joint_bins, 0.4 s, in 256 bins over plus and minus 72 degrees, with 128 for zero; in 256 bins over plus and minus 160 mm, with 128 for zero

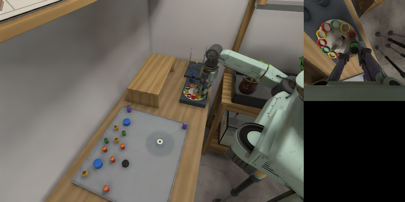R joints 99 104 -77 104 -72 99 106, 561 -331 114, 0 0 -100, -99 14 0, 20. Torso joints 618. Base. Camera 295 427 762, 49 -51 -71, -74 -67 -3

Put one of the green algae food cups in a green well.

128 127 126 129 126 127 128 33 128 128 128 128
